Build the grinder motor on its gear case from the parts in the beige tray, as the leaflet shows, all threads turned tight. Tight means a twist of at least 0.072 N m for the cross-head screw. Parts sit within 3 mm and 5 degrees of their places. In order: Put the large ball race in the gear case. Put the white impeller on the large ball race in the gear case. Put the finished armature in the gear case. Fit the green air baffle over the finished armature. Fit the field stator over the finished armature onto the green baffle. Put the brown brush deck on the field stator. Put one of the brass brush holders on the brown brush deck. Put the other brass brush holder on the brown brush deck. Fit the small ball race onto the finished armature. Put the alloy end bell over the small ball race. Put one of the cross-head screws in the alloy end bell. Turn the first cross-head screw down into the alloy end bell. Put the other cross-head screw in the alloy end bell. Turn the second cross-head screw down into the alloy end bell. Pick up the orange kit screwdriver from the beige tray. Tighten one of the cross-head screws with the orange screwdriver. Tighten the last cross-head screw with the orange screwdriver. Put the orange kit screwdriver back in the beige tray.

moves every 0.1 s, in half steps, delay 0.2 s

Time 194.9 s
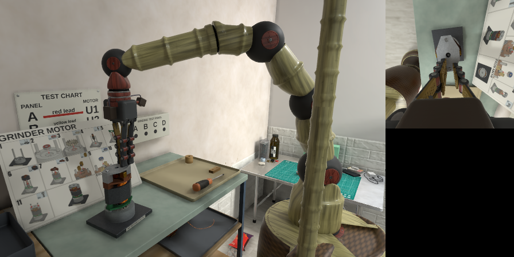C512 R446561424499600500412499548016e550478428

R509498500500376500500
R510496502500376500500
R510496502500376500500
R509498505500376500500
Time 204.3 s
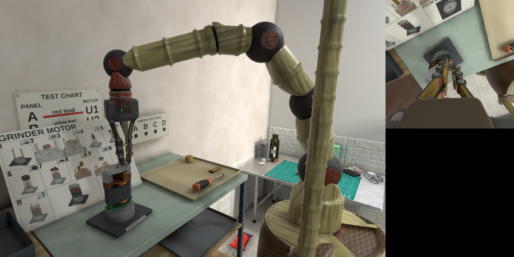C512 R446561427499600499588501547008e550478429

R507500497500616500500
R506498495500614500500
R506498495500614500500
R504500494500616500500
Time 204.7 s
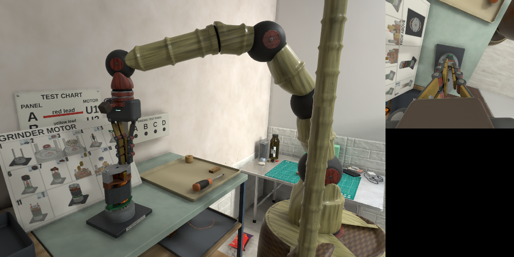C512 R448561427499600500591500459008e551477429

R504500494500602500500
R503498496500560500500
R501498497500522500500
hold
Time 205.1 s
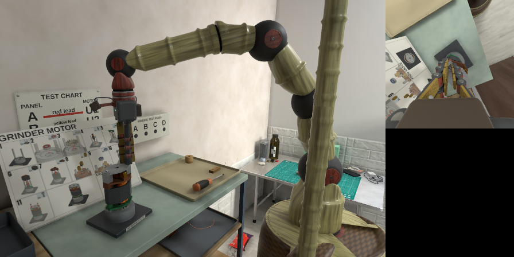C512 R449561426500600500543500410008e552477429

hold
R504496498500500500500
hold
hold
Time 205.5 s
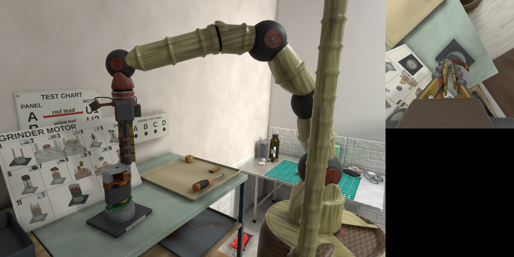C512 R449561426500600500528500404008e552477429

hold
hold
R504496500500500500500
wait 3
R504496500500500500510
R504496500500500500508
hold
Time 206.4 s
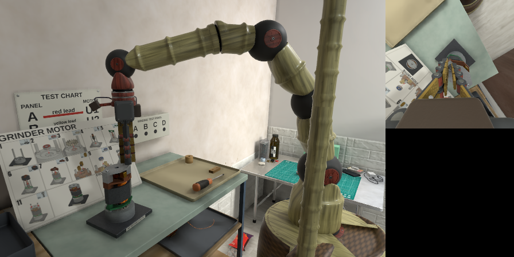C512 R449561426500600500528500404008e552477429

hold
hold
R502498499
hold
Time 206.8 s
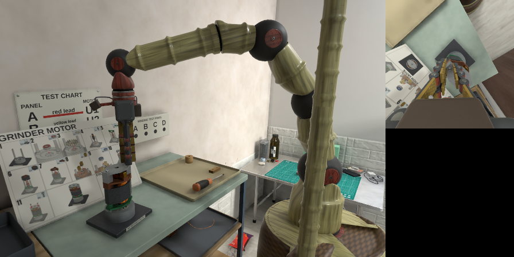C512 R449561426500600500528500404016e552477429

hold
R504482503499502503500
R506466504499502503527
R512466507500494500500
R519482509503482496500
R527500516506464493500
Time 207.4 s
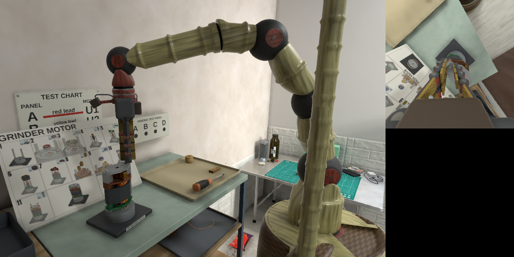C512 R449558426499600500527500404016e554476429

R533508520507448492500
R539512522507440490500
R539512522507438490500
R537514522506438489500
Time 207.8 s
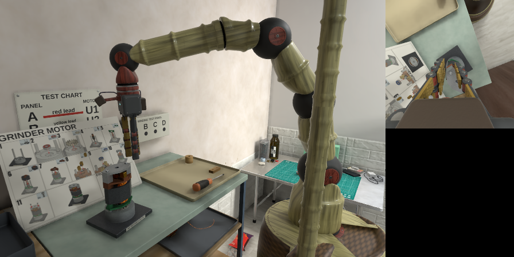C512 R453557428502600502544501410025e556475429

R535514519505438487500
R533514518504438485500
R533512518503438483500
R531512519503440483500
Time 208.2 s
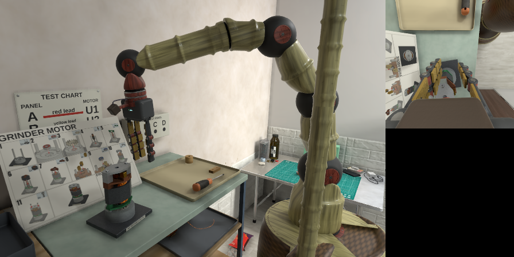C512 R460561433507599509579500439043e559474429

R530512517500440482500
R529512515500438480500
R527510516500438480500
R527510516498440481500
